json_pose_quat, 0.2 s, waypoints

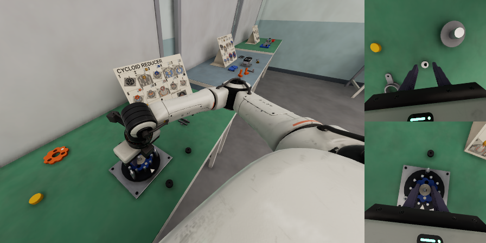R 440 -66 47, 33 10 -94, 30 -95 1, 39. L 357 334 39, 0 0 -100, -99 -11 0, 49. Base. Camera 137 -49 466, 60 -44 -67, -59 -81 0
{"right": {"position": [0.440, -0.066, 0.047], "rotation": [0.024, -0.973, -0.151, -0.174], "gripper": 0.039}, "left": {"position": [0.357, 0.334, 0.039], "rotation": [0.001, 0.744, -0.668, 0.002], "gripper": 0.049}, "base": [0.000, 0.000, 0.000]}

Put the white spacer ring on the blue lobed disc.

{"right": {"position": [0.440, -0.065, 0.046], "gripper": 0.047}}
